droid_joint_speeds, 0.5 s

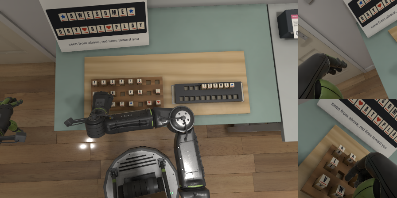R joints 87 7 -82 95 50 -100 91, 499 47 76, 0 0 -100, 99 -17 0, 19, tips 15 23 124, 15 71 125, 6 44 74, -10 41 66, -22 39 59. L joints 95 63 -59 106 77 -96 39, 481 314 243, 0 0 -100, -100 0 0, 96, tips 15 12 123, 21 -106 124, 4 -106 125, -13 -107 122, -28 -104 102. Torso joints 292. Base. Camera 329 -125 1060, 15 -3 -99, -20 -98 -1

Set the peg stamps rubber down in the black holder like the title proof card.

[-0.06, 0.00, -0.04, 0.01, -0.06, 0.04, 0.03, 0.87, 0.000, 0.009, 0.000, 0.001, -0.010, 0.000, 0.000, 0.000, 0.000, 0.000, 0.000, 0.000, 0.000, 0.000, 0.000, 0.00, 0.00, 0.00, 0.00, 0.00, 0.00, 0.00, 0.00, 0.000, 0.000, 0.000, 0.000, 0.000, 0.000, 0.000, 0.000, 0.000, 0.000, 0.000, 0.000, 0.000, 0.000, 0.000, 0.000, 0.000, 0.000, 0.000]
